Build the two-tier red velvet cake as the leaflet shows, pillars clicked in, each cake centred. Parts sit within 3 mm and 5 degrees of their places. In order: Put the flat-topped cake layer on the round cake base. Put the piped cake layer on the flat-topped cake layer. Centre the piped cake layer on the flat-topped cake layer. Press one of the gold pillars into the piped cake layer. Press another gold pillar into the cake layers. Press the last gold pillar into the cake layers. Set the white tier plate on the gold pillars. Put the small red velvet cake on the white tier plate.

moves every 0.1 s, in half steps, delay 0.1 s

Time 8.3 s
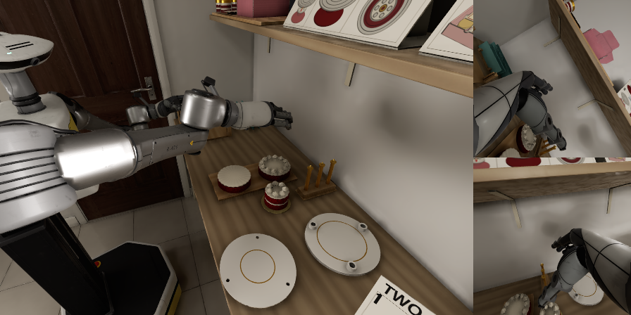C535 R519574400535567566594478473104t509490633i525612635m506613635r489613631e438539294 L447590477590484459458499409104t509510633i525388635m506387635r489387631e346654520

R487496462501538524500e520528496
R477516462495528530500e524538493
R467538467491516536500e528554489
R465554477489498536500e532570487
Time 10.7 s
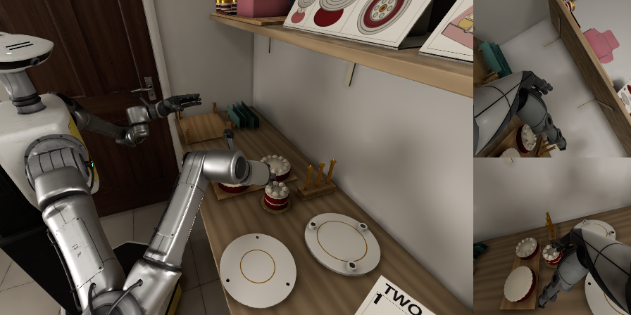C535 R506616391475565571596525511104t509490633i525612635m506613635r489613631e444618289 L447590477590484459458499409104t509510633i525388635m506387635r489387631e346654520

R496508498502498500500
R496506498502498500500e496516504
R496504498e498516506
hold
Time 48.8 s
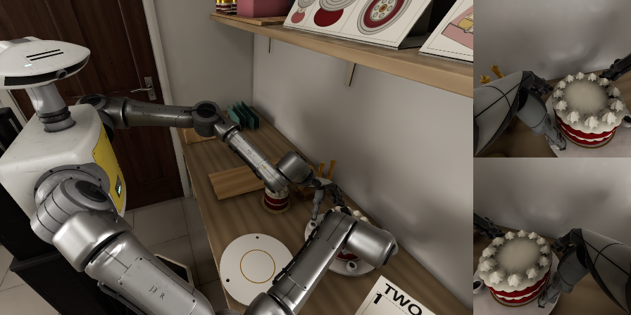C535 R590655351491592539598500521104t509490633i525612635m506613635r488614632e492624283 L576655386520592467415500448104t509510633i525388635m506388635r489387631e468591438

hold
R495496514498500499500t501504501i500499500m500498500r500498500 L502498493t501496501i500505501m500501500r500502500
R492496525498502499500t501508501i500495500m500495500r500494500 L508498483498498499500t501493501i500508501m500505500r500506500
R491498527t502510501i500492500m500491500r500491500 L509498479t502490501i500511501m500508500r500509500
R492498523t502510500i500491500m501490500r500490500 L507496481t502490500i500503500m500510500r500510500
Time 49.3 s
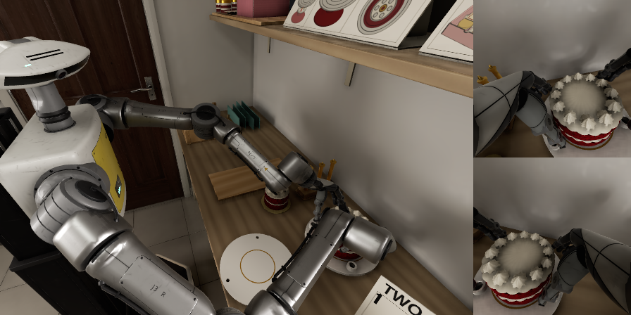C535 R589655355492592538598500520097t510496634i525609635m506610635r488609632e493625285 L577655384521592466415499447097t510505634i525393635m506391635r489391631e468592432

Rt501503499i501501500m501495500r500496500 Lt500497500i501499500m500505500r500505500
R493496512t500498500i502501501m500495500r500496500 Lt500503500m500505500r500505500
Rt500503501i503492502m499500500r500495500 Lt500498500i503506501m501500500r500504500
Rt500508501i503487502m500499500 Lt500493501i502510502m500501500
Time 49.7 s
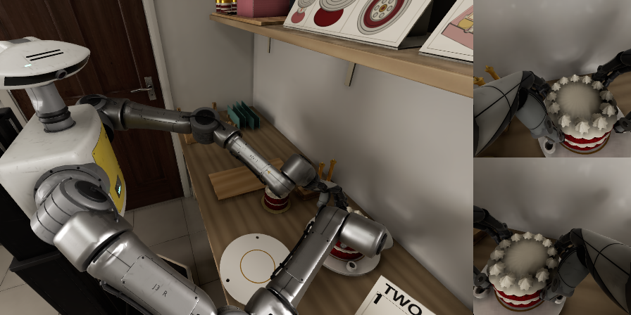C535 R589655356493592538598500519092t510498633i522611634m506601635r489602632e493625285 L579655383521592467416500446092t510503634i522390634m506399635r489399631e468593430

Rt501515501i503486502m500498500 Lt501486501i502511502m500501500
Rt500515501i503488502 L494496493t500486501
R495488503t500514501 L494486493t500487501i502511502m500502500
R495478503t500512501i502488502 L494476493t500488501
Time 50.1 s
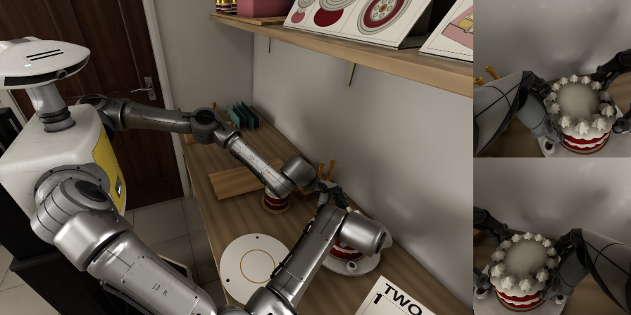C535 R589655356493592538598500519088t510500634i522609634m506599635r489598632e493625285 L578655382521592467416500446088t510500634i522392635m506400635r489402631e468593429

R493472504t500512501 L492472494t500489501
R493474504t500511501 L493474496t500490500
R495482503t500511501 L493482496500502500500t499490500
R495490503t500510500i502488502 L495490497t499490500i502511502
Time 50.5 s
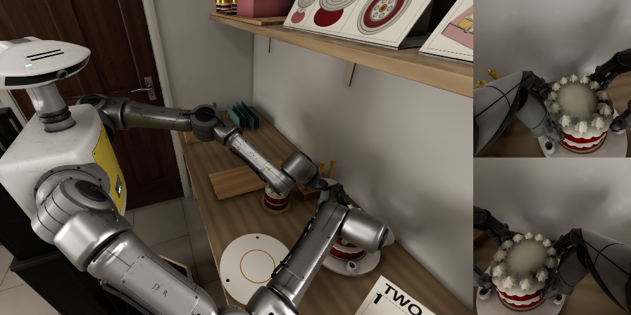C535 R588651356493592538598500519086t511502634i522608634m506599635r489598632e493623285 L578651382521592467416500446086t511498634i523392635m506401635r489402631e468590430

Rt500510500 L495494497t499491501
Rt500509500 Lt499491501
Rt499509501 Lt499491501
Rt499509501 Lt499491500
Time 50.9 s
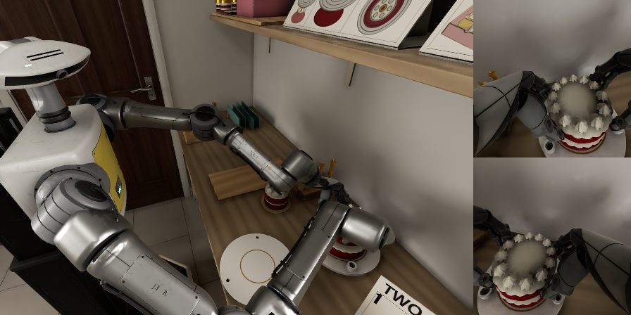C535 R588651356492592538598500520084t511503634i523607635m506599635r489598632e493623285 L578651382521592467416500446084t511498634i523394635m506401635r489402631e468590430

Rt500509501 Lt499490500i501510501
Rt500512500i501488501m500498500r500498500 Lt499491500
Rt500511500 Lt499490500i501510501m500501500r500501500
Rt500511500 Lt499490500i501510501
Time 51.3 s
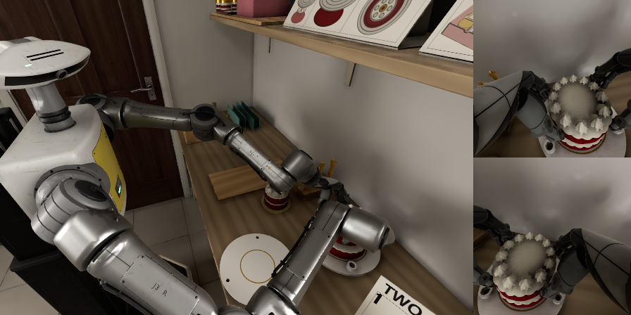C535 R588651356492592538598500520081t511504634i523604635m506598635r489597632e493623285 L578651382521592467416500446083t511497634i523395635m506401635r489402631e468590430

Rt500511500m500499500r500499500 Lt499489500i501510501m500502500r500502500
Rt500511500i501489501m500498500r500498500 Lt499489500
Rt500510500 Lt499490500i501510501
Rt500508500i501490501 Lt499490500
Rt500505500i501492501m500501500 Lt499489500i501512501m500501500r500501500
Rt500503500i502494501 Lt500489500m500502500
Rt500502500i502495501m500502500 Lt500489500r500501500
Rt500501500 Lt500489500i501510501m500501500
Rt500501500i501496500 Lt500491500i501509501m500499500
Rt500501500m500501500 Lt499494500i501507501
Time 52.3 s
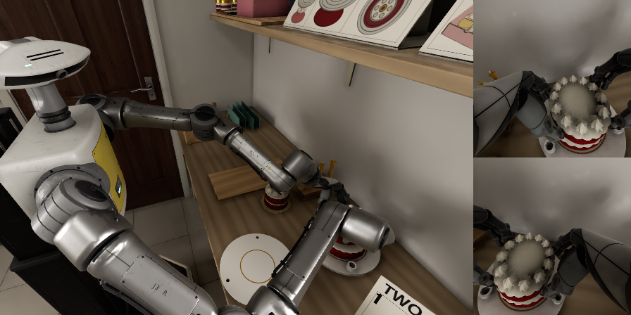C535 R588651356492592538598500520079t511504634i524601635m506597635r489594632e493623285 L578651382521592467415500447080t511496634i524396635m506404635r489405631e468590430

Rt500502500 Lt499496500i501506501m500498500
Lt499497500m500498500
Rt500502500 L493496498t500498500i501505501
R495502503498498501500t500501500i501497501 L493504498498502499500t500496500
R495508503496498499500 L493512498496502499500t500493501i501507501
R495512503i501498500 L493514498496500501500t500490501i500508501m500501500
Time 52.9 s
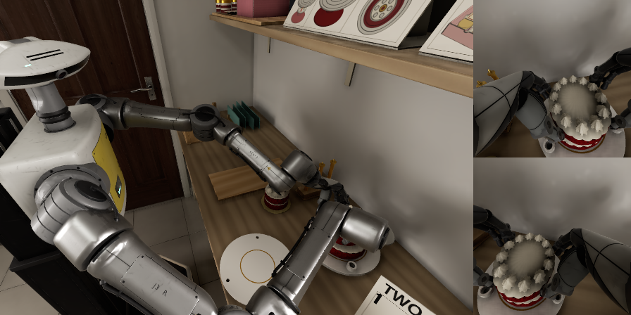C535 R588652356492593536598500520080t511504634i523601635m506598635r489594632e494623285 L578652382521592465415499447082t511497634i524396635m506402635r489405631e468591431

R495512503498500501500t500503500i502497500 L493512498t500490501
R495510503t500505500i502495500m500499500 L493510498t500489500i501510501m500502500
R497508503t500504500i501496501 L494510500t500488500
Rt500503500 Lt500488500
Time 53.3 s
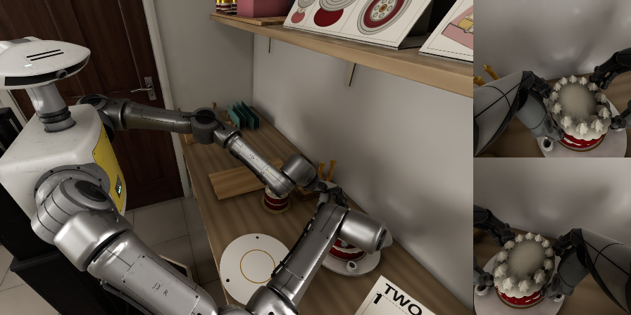C535 R588655356492593535598501520079t511504634i524601635m506598635r489594632e493624285 L578655382520591465416498446080t511496634i524396635m506403635r489405631e468594430

Rt500502500m500501500 Lt500489500
Rt500501500i501497500 Lt500493500i500508501
Lt500495500i500507501m500499500
Rt500501500 Lt500497500i500505501
Rt499497501i501501501m500504500r500504500 Lt500498500i500502500
Rt498491500i501507501m500510500r500512500 L494498500t500499500i500499500
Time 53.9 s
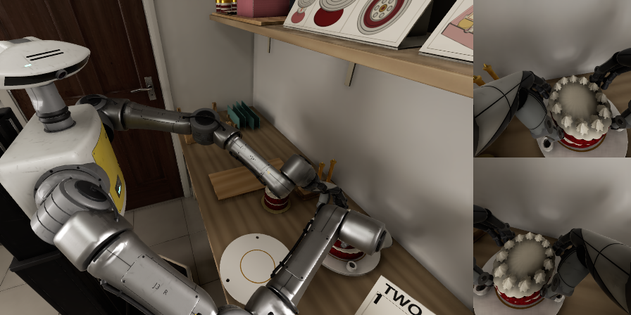C535 R588655356492593535598501520080t511503634i524601635m506598635r489594632e493624285 L578656382520591465416498446081t511496634i524396635m506403635r489405631e468594430

R496496501t498488500i501508501m500513500r500516500 Lt500500501r500499500
Rt498489498m500510500 L492496502i501500500m500499500r500498500e502498491
R498498499t499494499i501506499r500508499 L493496504t500501500i501500500m500498500
R498496494 L491496506t500503499i501498500m500496500r500496500
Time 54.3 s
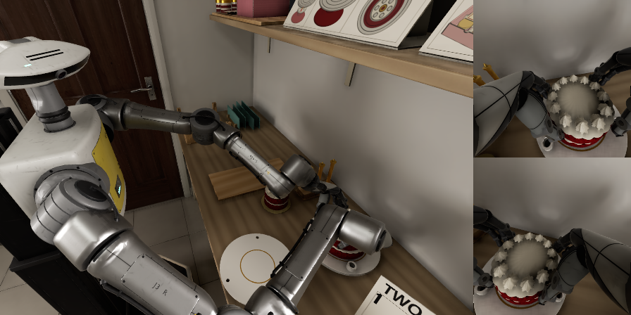C535 R588655356492593535598501520104t509491633i524610636m506612635r489610632e493624285 L578656382520591465415498447083t511497635i524394634m506402635r489403631e468593430

R499494490i501504499 L489494511t499507499i501497501m500491500r500491500
R500490485t500501500i501501500r500501500 L486490516t498510500i501493500m500489500r500489500
R502486483i500499500 L486484516t498510499i500496500m500489500r500490500
R502478483 L486478516r500492500
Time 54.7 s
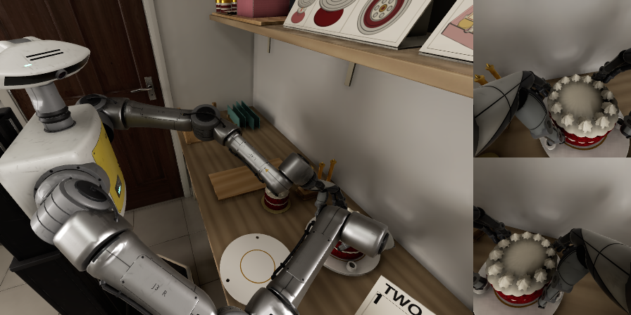C535 R589654353492593535598501520104t509490633i525614634m506612635r489613631e493623284 L576655384520591465415498447101t509506634i525387635m507392636r489393631e468591436

R499462488 L489464511
R498448492e509472494 L491450506
R497436497e514466498 L493436506e502462506
R498432499e513466501 L493432504e502458506
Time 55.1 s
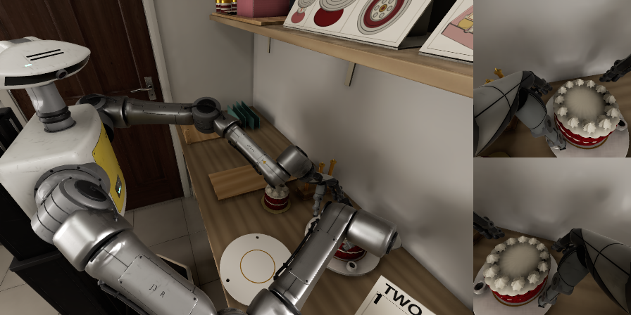C535 R589646351492593535598501520103t509490633i524607636m506612635r489613631e494618282 L575647386520591465415498447104t509510633i524387635m507387636r489387631e469584441

R498436499 L493436506e499464504
R498446499 L494448502e499472496
R498468499 L497468503
L496488501
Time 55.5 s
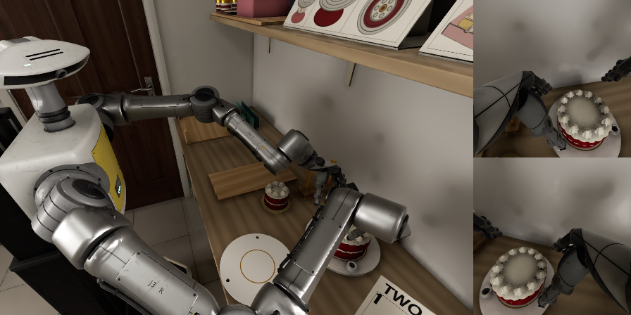C535 R589634350492593535598501520103t509490633i524607636m506612635r489613631e496613281 L575635386520591465415498447104t509510633i524387635m507387636r489387631e468577442

hold
hold
hold
Ri499505498m500493500r500498501
Ri496505498m499469494r499477501
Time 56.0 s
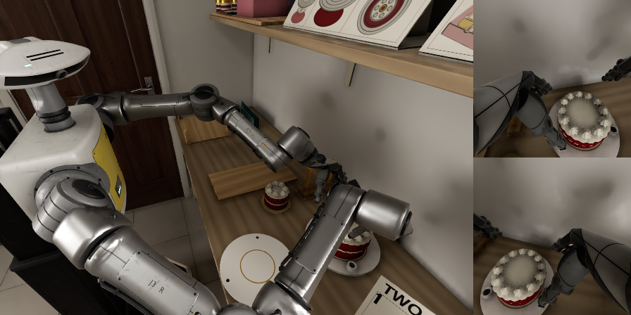C535 R589634350492593535598501520103t509490633i524607636m506611635r489613631e496613281 L575634386520591465415498447104t509510633i524387635m507387636r489387631e468577442

Ri494505498m499444473r499443484
Ri494505498m500446455r500436456
Ri496504498m501468454r501457441
Rr502485457
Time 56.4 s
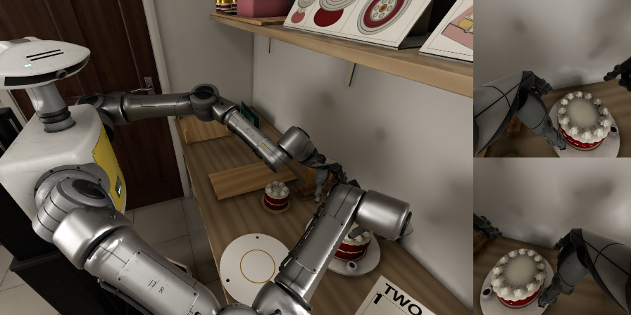C535 R589634350492593535598501520074t509490633i517611635m506549593r488545591e496613281 L575635386520591465415498447104t509510633i524387635m507387636r489387631e468577442

Rm501498489
Rm500499496r501500495
R495496505502500499500t501505501i500501500 L493498504
R488494524504502501500t501508501i499498500 L473502514
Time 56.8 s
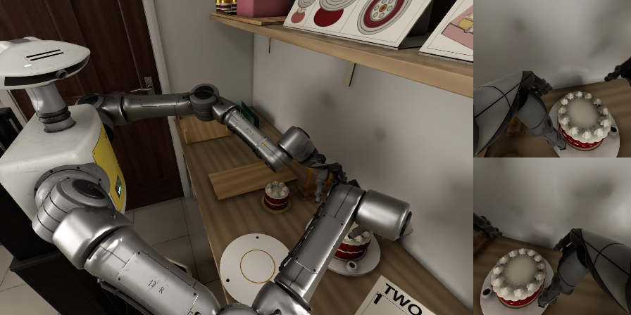C535 R589634351492593536598501520070t509491633i517608636m506547581r490543571e496613281 L574635386520591465415498447104t509510633i524387635m507387636r489387631e468577443

R479492545508504500500t502511501i500494500 L449506524
R469488568513506501500t502511500i500491499 L425510539
R464488582515506500500t502511500i500490499 L411514545
R462488591517506502500t502510500i500490500 L401518549e472496597
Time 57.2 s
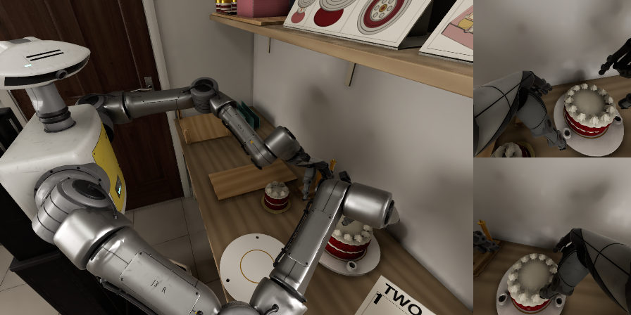C535 R584632364493590544599500517051t511505634i517598635m506547580r490543571e496617285 L561637393521591465416499446104t509510633i524387635m507387636r489387631e465574460

R459488596517508502500t502510500i500490500 L399518550e467492592
R459488596517508502500t502511500i500489500 L397520548499502502500e464500588
R462488597517508502500t500499500i500499500 L395520549e460502583
R464488599519506501500t500504500i500495500m500500499r500500499 L396518551e457504580
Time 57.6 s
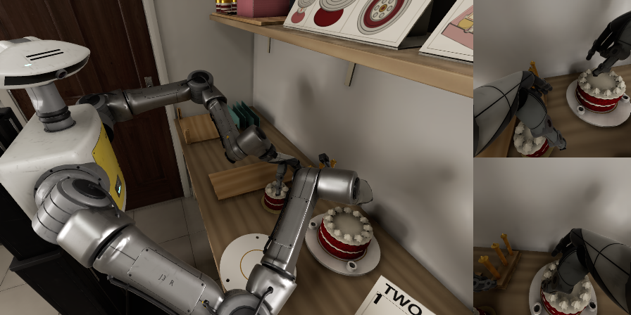C535 R577630384495583555599499511035t513516634i516587635m506547580r490543571e497624294 L540641403521591464415499447104t509510633i524387635m507387636r489387631e458573480

R464492599519506501500t500498500i500499500m501500500r499500500 L398520550e456508574
R468494598517508502500t501502500i500495500 L401518549e456508566
R471500593515508502500t500502500i499497500r500500501 L405520546e455512562
R476506581513506501500i500497500 L419514538e459508555
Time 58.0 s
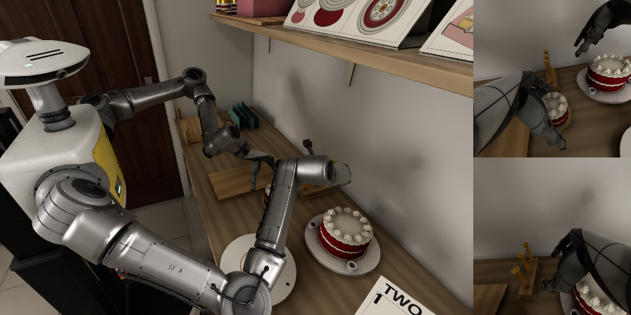C535 R571629405497576565600500506033t513516634i516583635m507547580r489543571e498631307 L520645414521591464415499447104t509510633i524387635m507387636r489387631e448575495

R482514565511504501500t500503500 L436512530e467504540
R489518544508502500500t500499500i501499500 L463506516e481506522
R495518528t500504500i500494500m499500499r500500499 L485504506e492504510
R497510513502502499500t500501500i499500500m499500500r500501500
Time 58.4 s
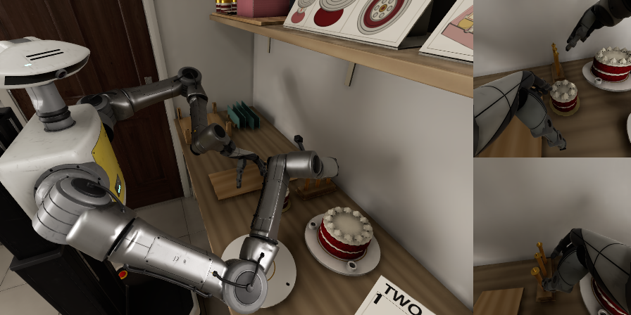C535 R569632416498572569600500504030t513517634i517581635m507547580r489543571e497635315 L511647418520591464415498447104t509510633i524387635m507387636r489387631e444577500

Ri500499500
Rt500501500i500503500
Rt500501500
Rr500499500
hold
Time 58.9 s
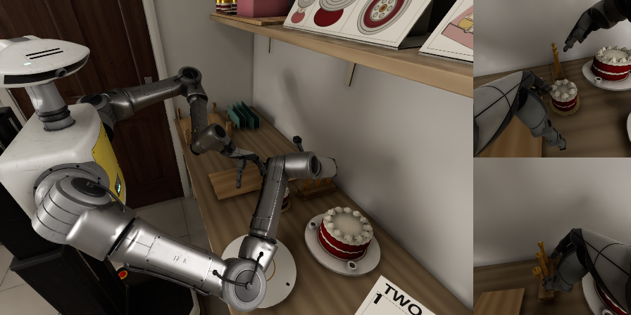C535 R569633417498572569600500503028t514520634i516582635m506547580r489543571e497636315 L511647418520591464415498447104t509510633i524387635m507387636r489387631e444576500

hold
R498498501
R500498500
R499498498 L499498498
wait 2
R498498501
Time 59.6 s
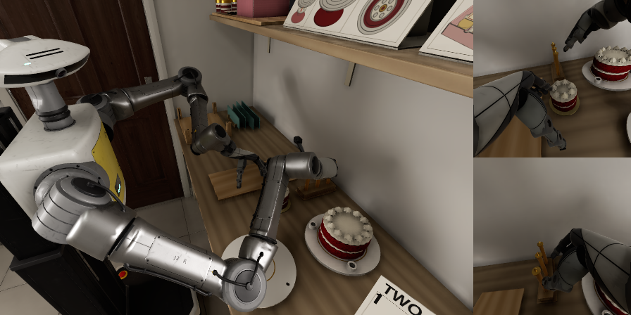C535 R569633416498572569600500503028t514520634i516582635m506547580r489543571e497636315 L512647418520591464415498447104t509510633i524387635m507387636r489387631e444576500

hold
R496506509t501503500i500497500
R496520522t501505500i500495500
R495534535
R495542543t501504500i500495500
